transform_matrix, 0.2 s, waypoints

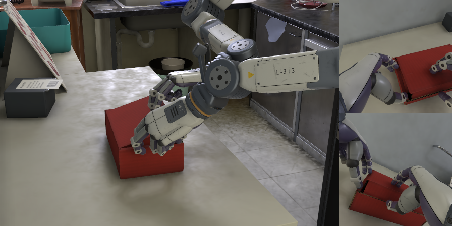R 469 77 875, 52 14 -84, 85 -12 51, 41, tips 15 20 124, 24 75 126, 7 77 126, -10 40 66, -21 39 60. L 512 170 858, -1 -51 -86, -100 -4 4, 64, tips 17 -6 124, 25 -86 125, 6 -85 125, -9 -40 65, -21 -39 59. Base. Camera 733 1047 1311, -24 -89 -39, -96 27 0
right matrix: 0.031 0.854 0.520 0.469 0.983 -0.120 0.139 0.077 0.181 0.507 -0.843 0.875; gripper: 0.041; thumb: 0.015 0.020 0.124; index: 0.024 0.075 0.126; middle: 0.007 0.077 0.126; ring: -0.010 0.040 0.066; little: -0.021 0.039 0.060
left matrix: 0.054 -0.998 -0.009 0.512 -0.860 -0.042 -0.508 0.170 0.507 0.035 -0.861 0.858; gripper: 0.064; thumb: 0.017 -0.006 0.124; index: 0.025 -0.086 0.125; middle: 0.006 -0.085 0.125; ring: -0.009 -0.040 0.065; little: -0.021 -0.039 0.059
base: 0.000 0.000 0.000

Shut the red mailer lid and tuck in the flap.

right matrix: 0.031 0.951 0.306 0.462 0.996 -0.054 0.065 0.076 0.079 0.303 -0.950 0.865; gripper: 0.038; thumb: 0.015 0.019 0.124; index: 0.024 0.074 0.126; middle: 0.006 0.071 0.125
left matrix: 0.060 -0.998 -0.015 0.510 -0.864 -0.044 -0.501 0.168 0.499 0.042 -0.865 0.847; gripper: 0.062; thumb: 0.015 -0.008 0.124; index: 0.024 -0.086 0.125; middle: 0.006 -0.086 0.125
